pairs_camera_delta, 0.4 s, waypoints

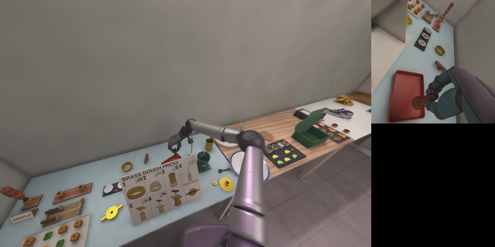R -73 188 865, 0 77 64, -98 12 -15, 9, tips 15 33 124, 24 56 125, 7 58 125, -10 43 56, -22 42 51. Base. Camera 825, 0 -77 -63

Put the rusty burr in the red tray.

position x=+0 y=+23 z=+19 grip=-9 thumb thumb_x=+3 thumb_y=+23 thumb_z=-9 index index_x=-3 index_y=-11 index_z=-5 middle middle_x=-1 middle_y=-10 middle_z=-5 ring ring_x=+0 ring_y=+0 ring_z=+0 little little_x=+0 little_y=+0 little_z=+0 | base forward=+0 left=+0 turn_left=+0.0
